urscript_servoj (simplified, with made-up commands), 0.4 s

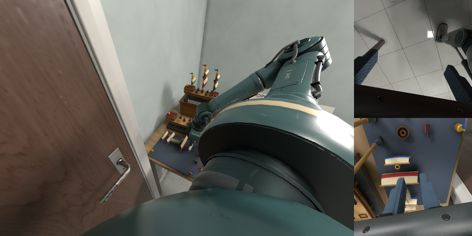R joints 6 105 -48 129 -110 38 17, 280 -400 127, 17 7 -98, -39 92 -1, 24. L joints 82 132 -136 136 50 -53 16, 76 426 76, -1 1 -100, -1 -100 -1, 110. Torso joints 490. Base. Head -49 41. Camera 85 -63 626, 49 -57 -66, -75 -66 0
right: servoj([0.1107, 1.8400, -0.8382, 2.2498, -1.9186, 0.6672, 0.3038])
right: rq_move(200)
left: servoj([1.4283, 2.3015, -2.3733, 2.3711, 0.8736, -0.9228, 0.2725])
left: rq_move(0)
set_torso([0.490])
set_base([0.000, 0.000, 0.0000])
set_head([-0.8539, 0.7222])

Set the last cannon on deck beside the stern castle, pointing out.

right: servoj([0.0558, 1.6894, -0.9287, 2.2926, -2.1644, 0.8355, 0.6408])
left: servoj([1.4284, 2.3012, -2.3730, 2.3719, 0.8735, -0.9240, 0.2735])
